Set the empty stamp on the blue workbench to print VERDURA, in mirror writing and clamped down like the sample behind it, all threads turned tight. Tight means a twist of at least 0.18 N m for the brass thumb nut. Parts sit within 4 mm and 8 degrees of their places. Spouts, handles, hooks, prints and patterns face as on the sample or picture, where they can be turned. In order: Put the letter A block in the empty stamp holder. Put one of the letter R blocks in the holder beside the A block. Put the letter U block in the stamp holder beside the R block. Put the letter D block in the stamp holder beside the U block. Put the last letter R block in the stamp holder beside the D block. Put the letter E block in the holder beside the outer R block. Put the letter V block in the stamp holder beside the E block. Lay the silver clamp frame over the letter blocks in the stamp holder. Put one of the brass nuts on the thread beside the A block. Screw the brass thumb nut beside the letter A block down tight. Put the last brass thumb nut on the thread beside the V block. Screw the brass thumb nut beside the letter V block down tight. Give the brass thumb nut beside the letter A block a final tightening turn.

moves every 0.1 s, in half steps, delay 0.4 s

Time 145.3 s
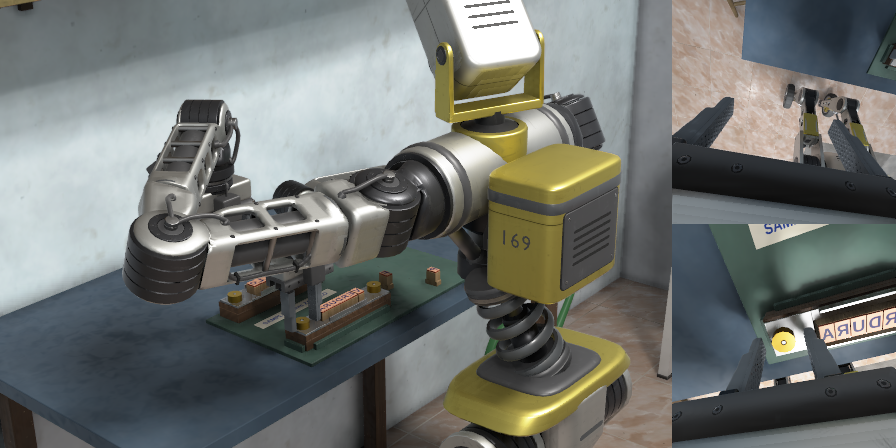C521 R482712676501600500571500570045e543659714 L456658609500600500568500574110e451620539

R501418503
R508406511e494448522
R520410523e506424538
R529436531e522430543
R529472531
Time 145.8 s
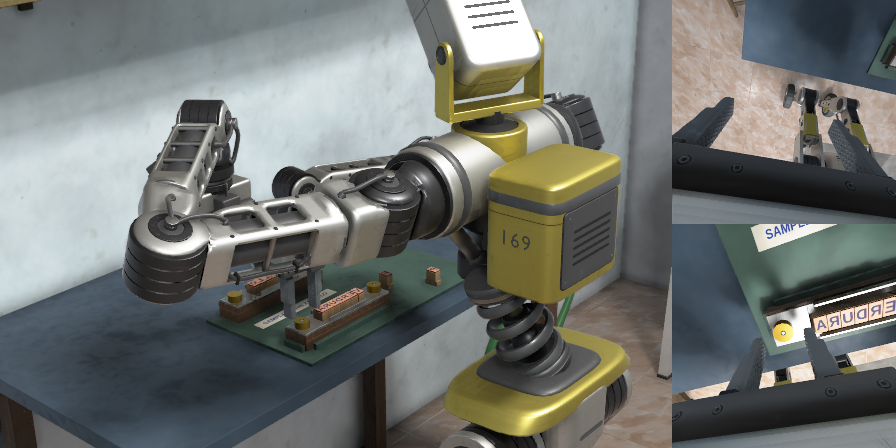C521 R482703676500600500571500570045e542657715 L456658609500600500568500574110e451620539

R522494524
hold
hold
hold
hold
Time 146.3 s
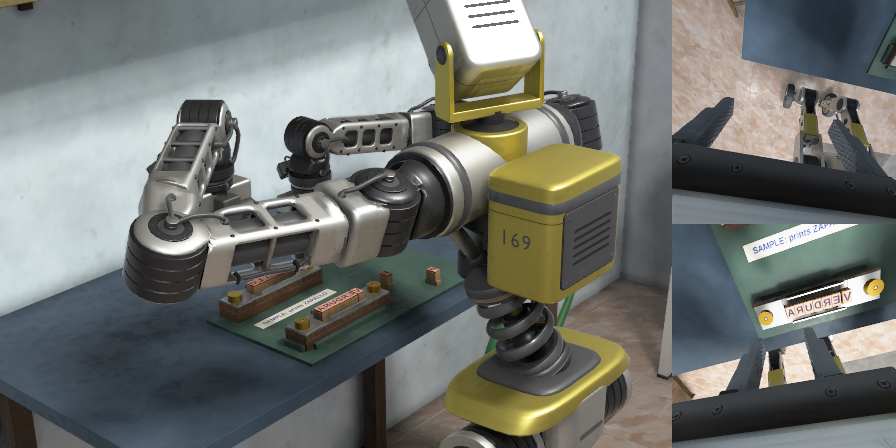C521 R488687683500600500571500570045e545642723 L456658609500600500568500574110e451620539

hold
hold
hold
hold
hold
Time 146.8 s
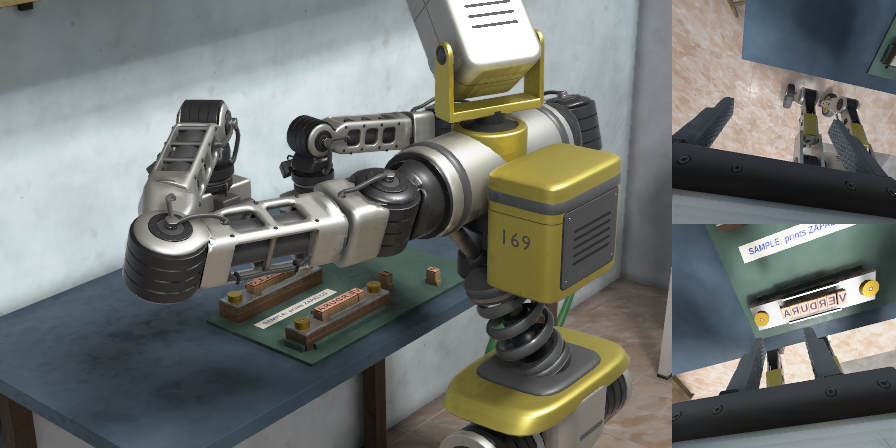C521 R488687683500600500571500570045e547642724 L456658609500600500568500574110e451620539

hold
hold
hold
hold
hold
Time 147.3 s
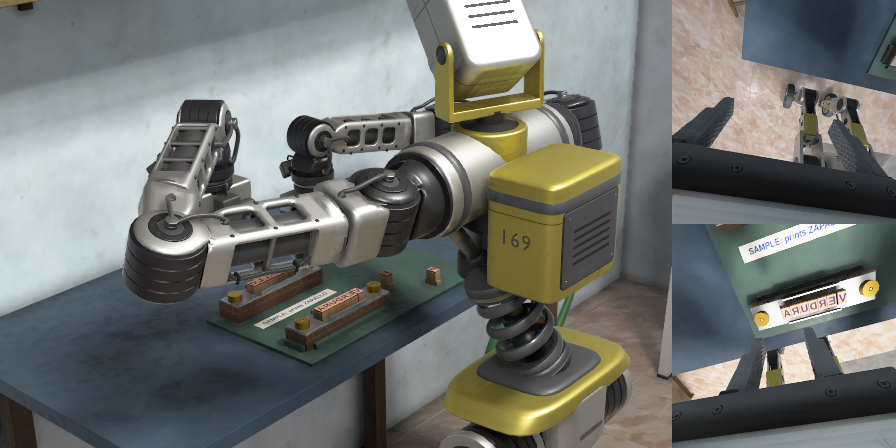C521 R488687683501600500571500570045e547642724 L456658609500600500568500574110e451620539

done
